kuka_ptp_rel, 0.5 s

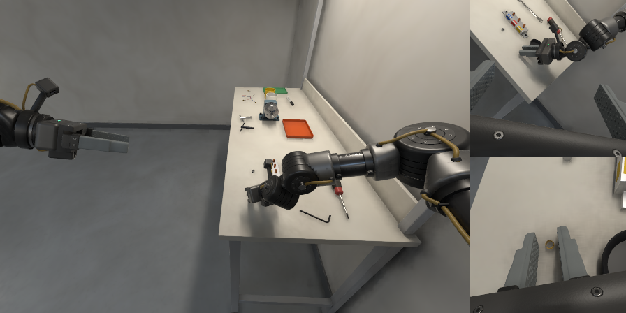R joints 93 18 -113 104 -43 -43 -35, 621 -52 17, 67 25 -70, 35 -94 0, 22. L joints 62 68 -23 122 -62 26 -65, 475 259 314, 35 -85 -40, -79 -49 37, 110. Torso joints 683. Camera 137 3 542, 79 3 -61, 4 -100 0

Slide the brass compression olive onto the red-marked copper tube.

R: PTP_REL {A1 1.17, A2 -0.47, A3 1.02, A4 0.13, A5 -3.07, A6 1.37, A7 2.91}
R: GRIP(0.1)
L: PTP_REL {A1 -0.10, A2 0.09, A3 0.06, A4 0.03, A5 0.08, A6 0.06, A7 -0.01}
